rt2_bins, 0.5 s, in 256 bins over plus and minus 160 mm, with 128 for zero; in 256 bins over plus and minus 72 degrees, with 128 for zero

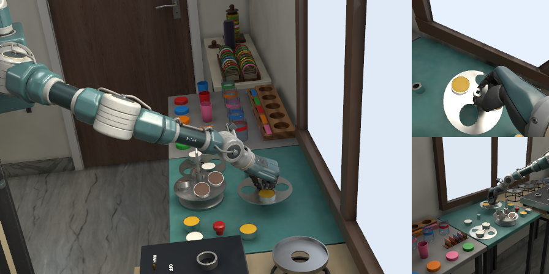R 683 -377 870, 10 29 -95, 95 -31 0, 8, tips 16 30 124, 15 61 125, 6 45 63, -10 43 57, -22 41 51. Base. Camera 125 -1631 1745, 26 85 -46, 94 -34 -9

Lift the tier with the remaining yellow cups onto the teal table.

0 128 128 113 128 128 128 255 128 128 128 128 128 128 128 128 128 128 128 128 128 128 128 128 128 128
